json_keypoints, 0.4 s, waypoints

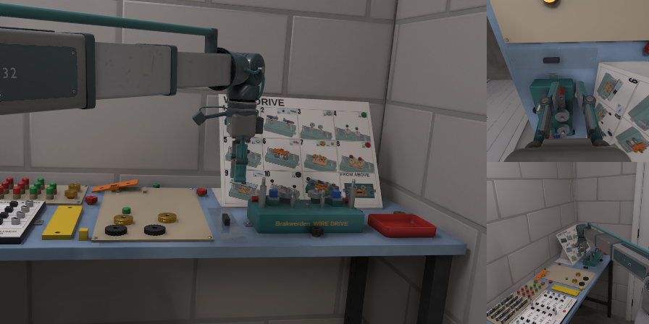R 644 -516 100, 0 -1 -100, 100 3 0, 29. Base. Camera -416 -306 331, 96 -20 -19, -19 -98 6
{"arm": {"points": [643.9, -515.0, 220.2, 619.2, -516.5, 100.2, 668.7, -515.2, 100.2]}, "base": [0.0, 0.0, 0.000]}

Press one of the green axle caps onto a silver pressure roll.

{"arm": {"points": [659.4, -348.0, 201.8, 637.8, -360.2, 81.8, 681.2, -336.4, 81.8]}}
